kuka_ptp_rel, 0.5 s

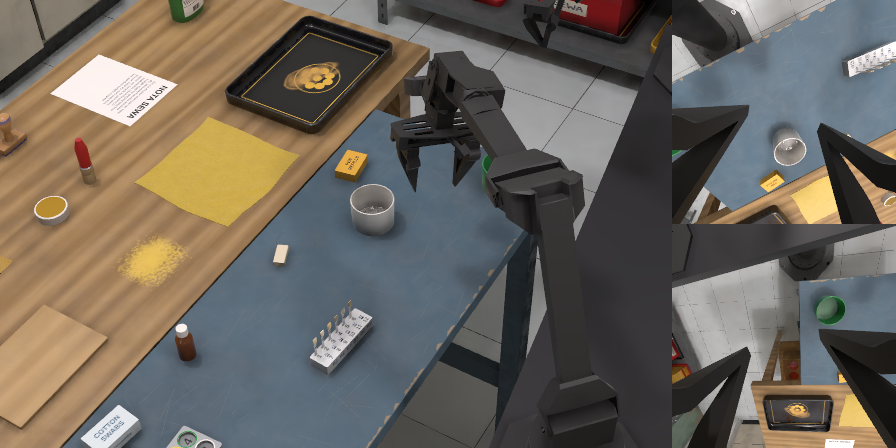R joints 50 8 77 -2 99 47, 311 -178 276, -1 -6 -100, -4 100 -6, 66. L joints 49 28 66 -9 92 2, 391 130 175, 5 17 -98, 73 66 15, 66. Camera -65 1332 1377, 33 -62 -71, -91 -42 -6

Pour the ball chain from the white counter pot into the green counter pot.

L: PTP_REL {A1 0.10, A2 13.54, A3 -12.53, A4 -14.97, A5 0.96, A6 -52.55}
